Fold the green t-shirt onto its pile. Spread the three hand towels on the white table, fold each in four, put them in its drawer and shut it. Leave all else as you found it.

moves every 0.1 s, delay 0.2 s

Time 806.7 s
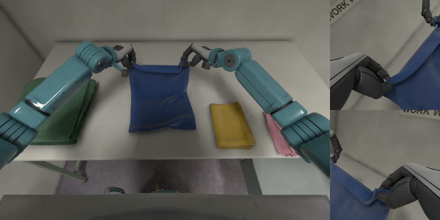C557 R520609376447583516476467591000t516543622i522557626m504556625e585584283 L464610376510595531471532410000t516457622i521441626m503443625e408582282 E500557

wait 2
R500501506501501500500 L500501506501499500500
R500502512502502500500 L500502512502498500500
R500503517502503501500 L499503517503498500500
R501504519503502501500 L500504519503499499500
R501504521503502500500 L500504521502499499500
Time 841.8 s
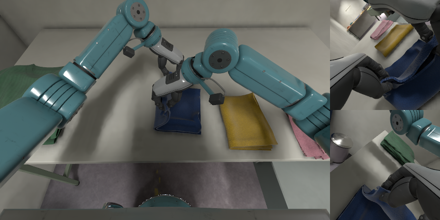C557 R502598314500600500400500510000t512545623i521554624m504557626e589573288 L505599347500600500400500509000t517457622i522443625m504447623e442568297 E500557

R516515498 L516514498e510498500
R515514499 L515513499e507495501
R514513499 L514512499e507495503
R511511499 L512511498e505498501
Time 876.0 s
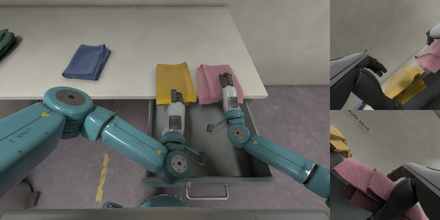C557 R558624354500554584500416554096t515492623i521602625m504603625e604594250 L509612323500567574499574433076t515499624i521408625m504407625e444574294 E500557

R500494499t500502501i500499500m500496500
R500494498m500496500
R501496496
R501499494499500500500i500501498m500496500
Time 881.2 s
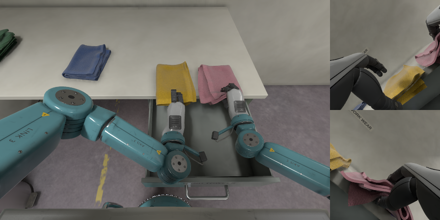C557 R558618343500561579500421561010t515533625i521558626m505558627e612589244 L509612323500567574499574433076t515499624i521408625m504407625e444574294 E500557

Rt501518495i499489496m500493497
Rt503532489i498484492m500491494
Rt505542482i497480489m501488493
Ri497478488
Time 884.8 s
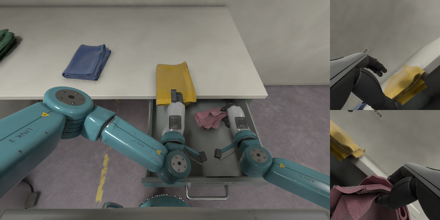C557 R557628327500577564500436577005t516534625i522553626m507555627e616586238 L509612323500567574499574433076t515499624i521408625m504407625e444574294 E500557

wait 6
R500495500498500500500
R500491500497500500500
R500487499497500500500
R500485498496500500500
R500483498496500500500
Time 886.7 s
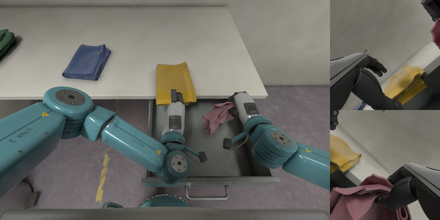C557 R557613325500584554500446584004t515534625i522553626m503554626e621578242 L509612323500567574499574433076t515499624i521408625m504407625e444574294 E500557

R500484499496500500500
R501487500496500499500
R500490501497500500500
R500494501498500500500
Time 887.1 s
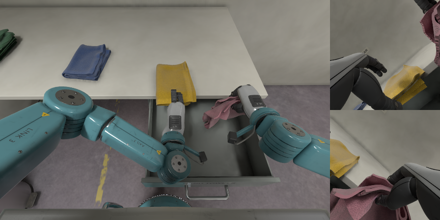C557 R557605325500587549500451587004t515534625i522553626m503554626e623575245 L509612323500567574499574433076t515499624i521408625m504407625e444574294 E500557

hold
hold
hold
hold
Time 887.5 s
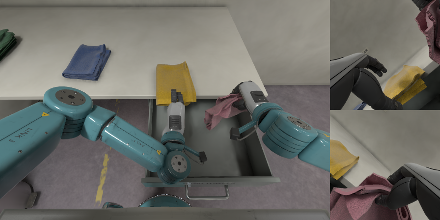C557 R558603325500588547500453588004t515534625i522553626m503554626e623574246 L509612323500567574499574433076t515499624i521408625m504407625e444574294 E500557

hold
hold
hold
hold
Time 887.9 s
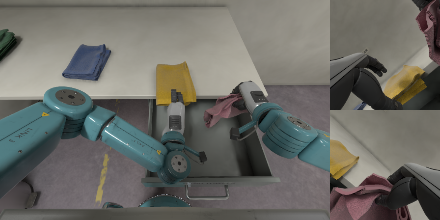C557 R558603325500588547500453588004t515534625i522553626m503554626e623574246 L509612323500567574499574433076t515499624i521408625m504407625e444574294 E500557

hold
hold
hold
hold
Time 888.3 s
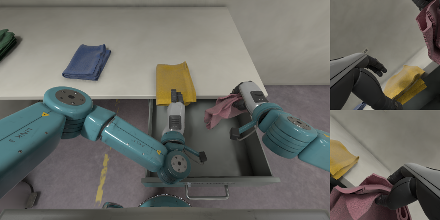C557 R558603325500588547500453588004t515534625i522553626m503554626e623574246 L509612323500567574499574433076t515499624i521408625m504407625e444574294 E500557

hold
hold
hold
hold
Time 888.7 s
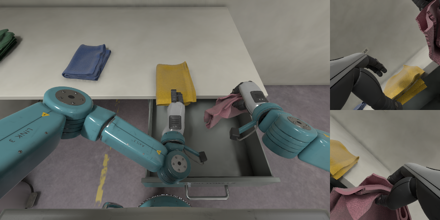C557 R558603325500588547500453588004t515534625i522553626m503554626e623574246 L509612323500567574499574433076t515499624i521408625m504407625e444574294 E500557

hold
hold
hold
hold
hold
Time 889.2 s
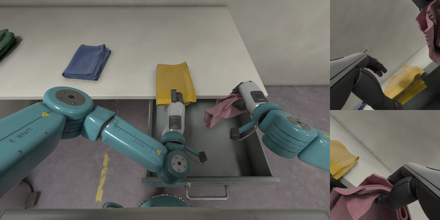C557 R558603325500588547500453588004t515534625i522553626m503554626e623574246 L509612323500567574499574433076t515499624i521408625m504407625e444574294 E500557

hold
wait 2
R501500499499495500500 L497498502498502500500
R502499498497489499500 L493497503497504500500e482497502
R502499498497487499500 L490495504496505500500e477497501
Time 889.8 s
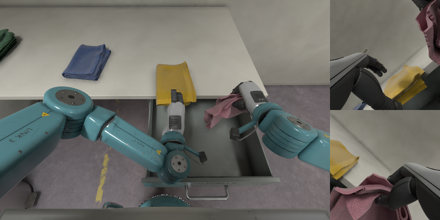C557 R558603325500588547499453588004t515534625i522553626m503554626e623574246 L509612323500567574499574433076t515499624i521408625m504407625e444574294 E500557

R502498498497487499500 L490494504496505501500e476496501
R503499497497487499500 L489494505496505501500e476494502
R503499497497486499500 L489493506496505501500e474494501
R503499497497486499500 L488492506496505500500e472495499
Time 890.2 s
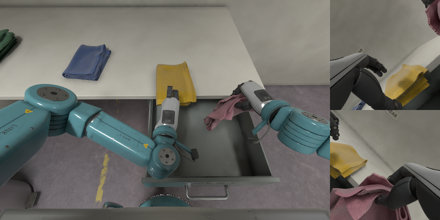C557 R558603324493590543482457588004t516534625i522553626m503554626e628564244 L505610325505572570494570429076t515499624i521408625m504407625e436572294 E500557

R503498497497487499500 L487492506496506500500
R503498497497487499500 L486493506497506501500
R503499497497487499500 L486492506497505501500
R503499497497487499500 L485493506496505500500
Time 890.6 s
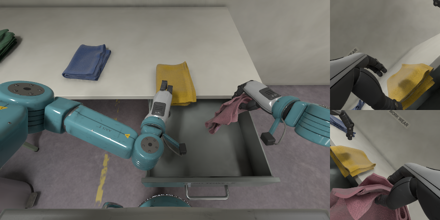C557 R559602322487592537464461585004t517534625i522553626m503553626e632555242 L500607327510576565487565426076t515499624i521408625m504407625e424569294 E500557

R503499496497487499500 L485493506496505500500
R503499496497487499500 L485494506496505501500
R503499497497487499500 L485494506496505501500
R503499497497487499500 L485494506496505501500
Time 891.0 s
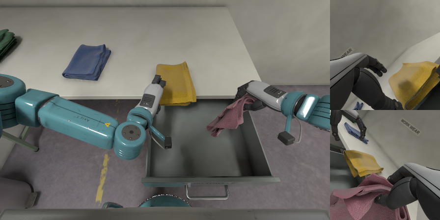C557 R560602321482594531450465579004t517534625i522553626m503553626e634548241 L494604329513579560482562424076t515499624i521408625m504407625e414563294 E500557

R503500496497487498500 L485495506495506501500e477480495
R503500496497487498500 L485495506495507501500e477479493
R503500495498486497500 L485496506496508502500e477479491
R503500494498486497500 L484496505496508503500
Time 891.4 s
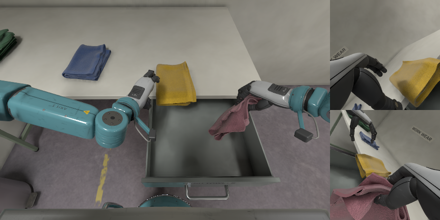C557 R562602319479595523434469568004t518534625i522553626m503553625e634545240 L488602331517583553474556421076t515499624i521408625m504407625e404556292 E500557

R503500494498487497500 L482497505495509503500
R503500494498487497500 L481497506495509503500
R503500493499486496500 L481497506495509503500
R503500493499486496500 L481497506495509503500
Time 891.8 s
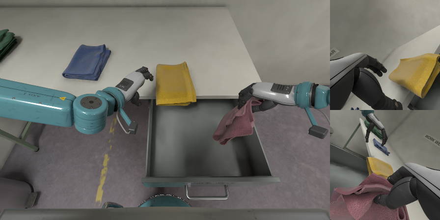C557 R563602317479596517422473557004t518534625i522553626m503552625e634544241 L482601333520586546463550422076t515499624i521408625m504407625e394547287 E500557

R504500493498487497500 L480497506496509503500
R504501493498487497500 L481497505496509503500
R504501494498487496500 L482497505495509503500e490478490
R503500494498487496500 L483498505495508503500e492477492
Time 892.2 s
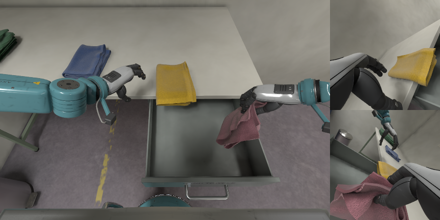C557 R564602314481598511411478541004t519534626i522553626m503552625e634545243 L473600335521590538451543424076t515499624i521408625m504407625e385540281 E500557

R503500494498487496500 L484498505495508503500
R503501495499487496500 L485498504495509503500
R503501496499487497500 L487498504495509503500
R502501497498487497500 L490498504495509503500
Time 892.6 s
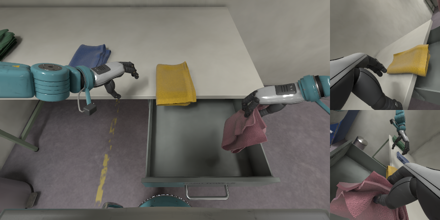C557 R566602311485599505404484524003t520534626i522553626m503552625e633547245 L466599337521593529440536429076t515499624i521408625m504407625e382531277 E500557

R501500497498488496500 L493498503496508503500
R501500499499493497500 L496499502497505502500
hold
R500500500
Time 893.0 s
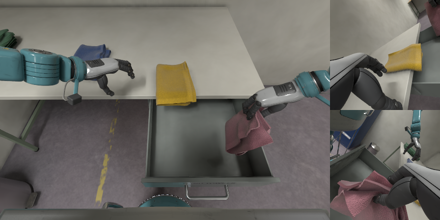C557 R567603309489599501401489505003t520534626i522553626m504551625e631550249 L461598338521596519429528436076t515499624i521408625m504407625e384521278 E500557

hold
hold
R500500500500499500500
hold
